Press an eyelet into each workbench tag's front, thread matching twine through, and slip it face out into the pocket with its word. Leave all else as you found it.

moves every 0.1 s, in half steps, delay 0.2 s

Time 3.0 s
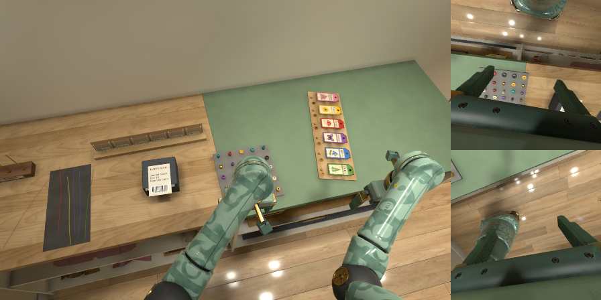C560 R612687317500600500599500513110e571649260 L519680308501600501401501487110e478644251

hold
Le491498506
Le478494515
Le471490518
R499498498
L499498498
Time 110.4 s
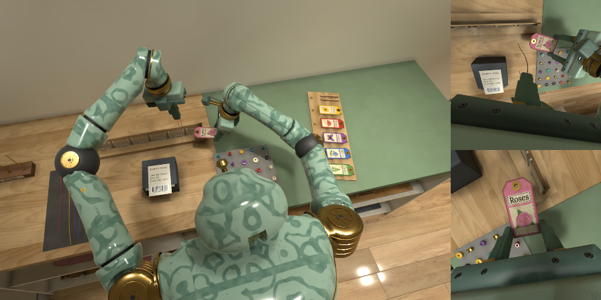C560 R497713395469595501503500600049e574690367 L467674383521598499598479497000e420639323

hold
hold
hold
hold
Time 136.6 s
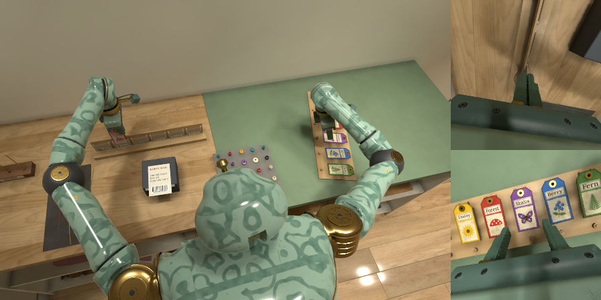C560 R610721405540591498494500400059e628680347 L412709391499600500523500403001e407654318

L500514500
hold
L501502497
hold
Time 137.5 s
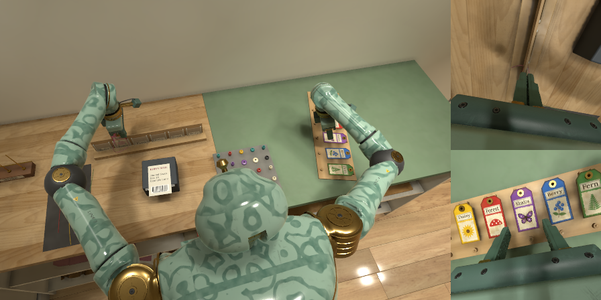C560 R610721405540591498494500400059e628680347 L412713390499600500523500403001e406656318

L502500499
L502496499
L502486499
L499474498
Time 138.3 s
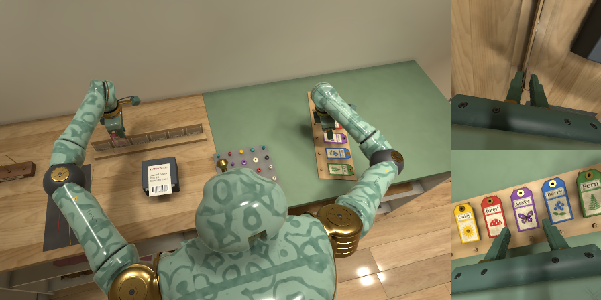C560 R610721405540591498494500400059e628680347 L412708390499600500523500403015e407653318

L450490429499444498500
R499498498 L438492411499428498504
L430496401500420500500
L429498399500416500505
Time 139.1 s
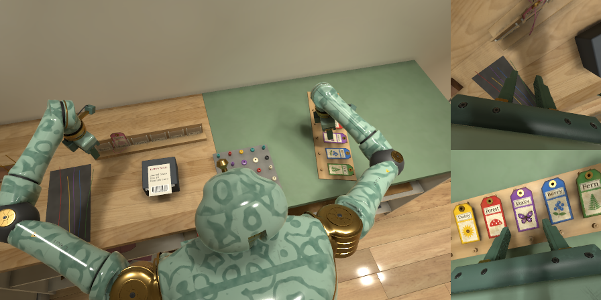C560 R610722405540591497494500400059e628680347 L390703359500600501591500457035e384654284

L433518404498420501500
L440534414498428501500
L459544441499452498500
L481546469500476500500
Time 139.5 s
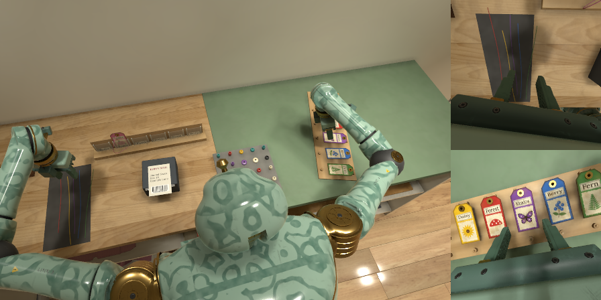C560 R610721405540591498494500400059e628680347 L375705339500600501599500515039e379659265

L494530490498492501500
L499510496
hold
hold
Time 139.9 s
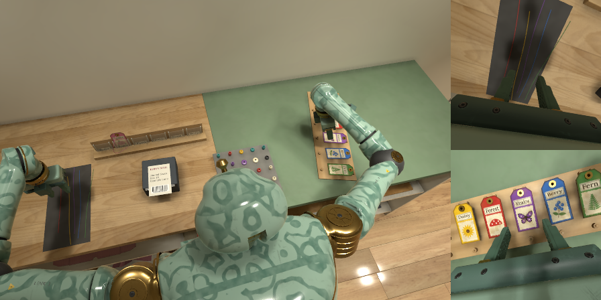C560 R610721405540591498494500400059e628680347 L371713334500600500595500531039e379662261

R502512499 L502518499500500500470
R504526499500498500500 L504538500
R506536498 L504556499
R503536497e494538491 L504564499
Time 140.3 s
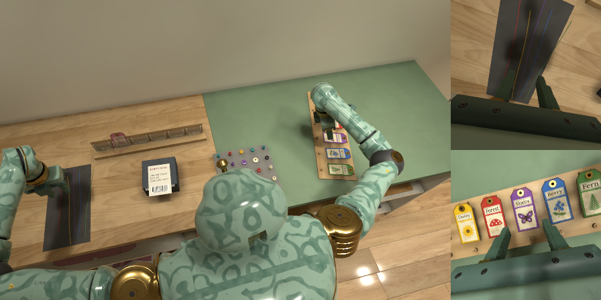C560 R610723405540591498494500400059e628682347 L371716333500600500595500531021e379663261

R501532497e489546494 L504566499
R499528498e489542494 L502562499
R500520500e492528497 L500548500
R502512499e497516497 L499532498
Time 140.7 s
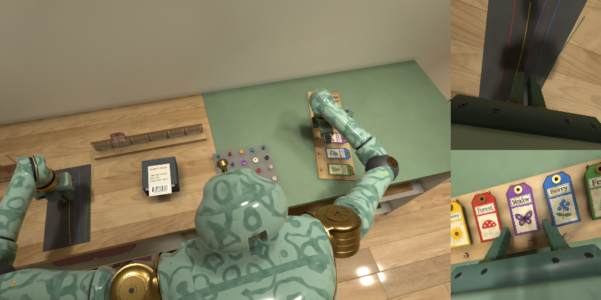C560 R610730405540591498495500400059e626690346 L372729333500600499595500531008e379666262

Re499508496 L499520498
R500502500500500500481 L500512500
R499500498 L500508500
L500506500
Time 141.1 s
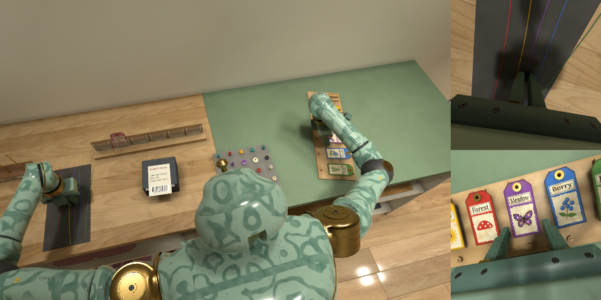C560 R610733405540591498495500400059e626692345 L372736333500600500595500531008e379667262

hold
hold
R500500500 L500502500500500500492
hold
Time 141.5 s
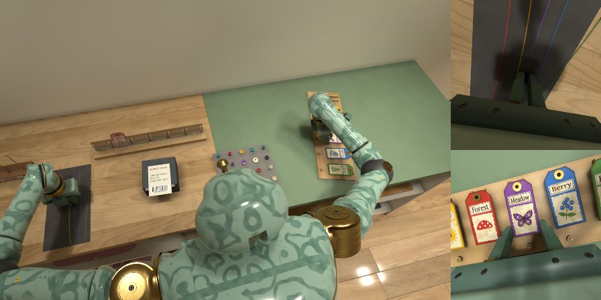C560 R610733405541591498495500400049e626692345 L372737333500600500595500531008e379667263

L502502499
hold
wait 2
R500492500 L502478499
R500484500 L502452499
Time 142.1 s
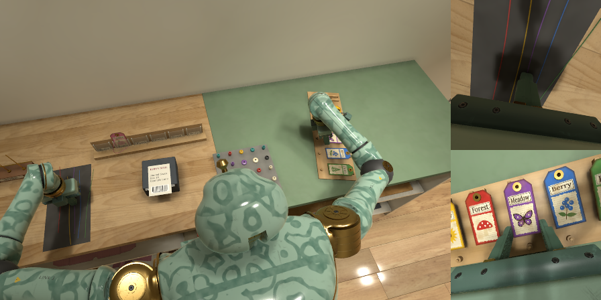C560 R610733405541591498495500400049e626692345 L372737333500600500595500531000e379667262

R502470499 L501426502
R497462497503502501500 L499412503
R479466491505514502500 L498410505
R458476482507532508500 L497420508
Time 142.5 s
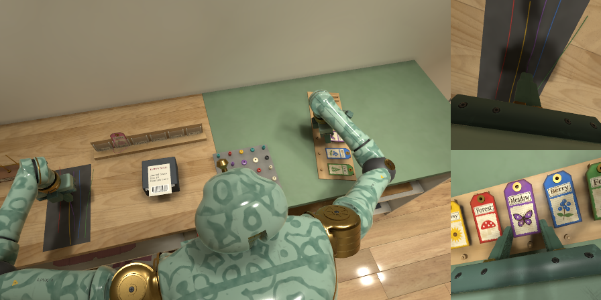C560 R610728405540591498495501400049e627689346 L372723334500600500595500531000e379665261

R433476473513552512500 L496436512
R412470464517566517500e500444515 L496448512
R402466460518572519500e498442516 L496458510
R397468459519576520500 L496464510
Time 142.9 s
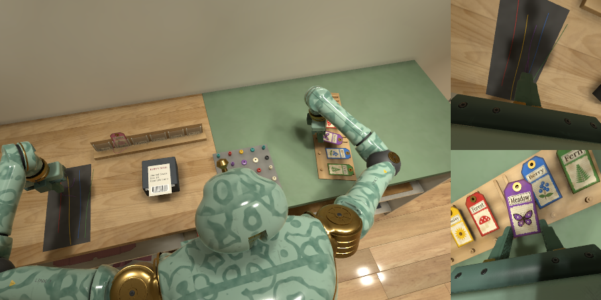C560 R597722400532595495462508408049e627680349 L371709336500600500595500531000e379661264

R397476459516578519500 L499468507
R397484459512578519500 L500468504
R397492459507578517500 L502476499502502499500
R396498460502580516500 L506482500
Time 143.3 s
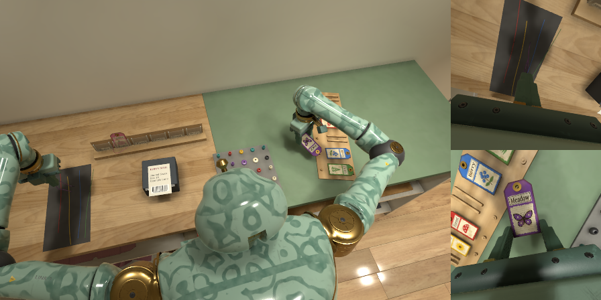C560 R576717392516599493418509443049e624672352 L371702338500600500595500531000e380659266

R396500460499580518500 L513482501501500497500
R396498460499580518500 L522478502500500496500
R396498460498580516500 L537474500500502496500
R396496460493578516500e466508522 L548474502502502495500
